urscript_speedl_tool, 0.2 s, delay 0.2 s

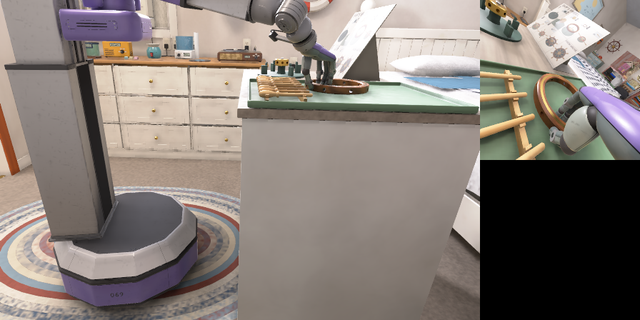R 232 135 922, 11 99 8, 81 -14 56, 16, tips 16 32 121, 21 64 122, 4 63 123, -12 66 119, -28 62 108. Base. Camera 1020, 1 39 92, 100 -2 0

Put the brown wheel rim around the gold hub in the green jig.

speedl(in_tool([0.007, 0.027, -0.156, 0.00, 0.00, 0.00]), a=5)
rq_move(250)
set_thumb([0.000, 0.000, 0.000])
set_index([0.000, -0.009, -0.002])
set_middle([-0.001, -0.005, 0.002])
set_ring([0.000, 0.000, 0.000])
set_little([0.000, -0.005, 0.000])
set_base([0.000, 0.000, 0.00])
